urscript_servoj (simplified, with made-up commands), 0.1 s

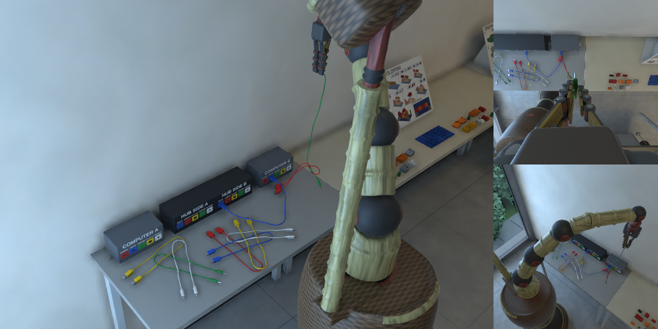R joints 28 31 7 57 0 84 -37, 659 -338 557, 1 -1 -100, 15 -99 1, 9. Torso joints 341. Base. Camera -592 879 1423, 65 -46 -61, -57 -82 3
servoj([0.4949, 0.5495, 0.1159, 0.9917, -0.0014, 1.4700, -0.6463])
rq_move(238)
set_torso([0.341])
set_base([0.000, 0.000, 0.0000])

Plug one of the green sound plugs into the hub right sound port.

servoj([0.4939, 0.5537, 0.1116, 0.9839, -0.0045, 1.4790, -0.6494])
rq_move(254)
